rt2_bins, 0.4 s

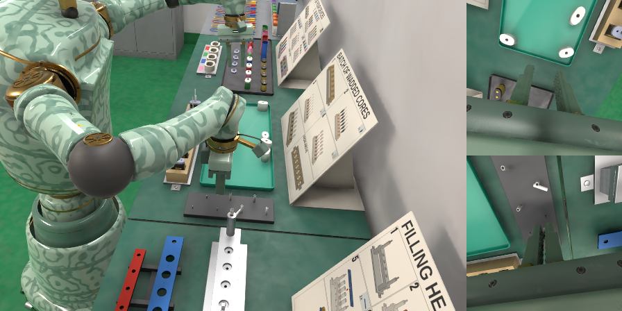R 465 -285 87, 0 0 -100, -14 -99 0, 5. L 543 233 170, 7 -12 -99, -99 8 -8, 30. Base. Camera 411 -941 678, 10 79 -60, 100 -8 5

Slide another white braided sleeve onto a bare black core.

0 122 172 173 127 128 128 240 128 128 128 128 128 128 185 128 128 128
